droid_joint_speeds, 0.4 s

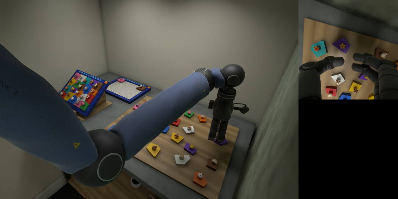R joints 12 27 27 77 60 -110 96, 561 -824 60, 0 -1 -100, -99 14 0, 20, tips 0 -22 159, 15 20 160, -15 20 160. Torso joints 925. Base. Camera -20 -671 563, 82 18 -54, 23 -97 2

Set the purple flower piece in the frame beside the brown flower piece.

[0.21, -0.02, 0.17, -0.28, -0.10, 0.21, -0.20, 0.87, 0.000, 0.000, 0.000, 0.000, 0.000, 0.000, 0.000, 0.000, 0.000, 0.000, 0.000, 0.000, 0.000]
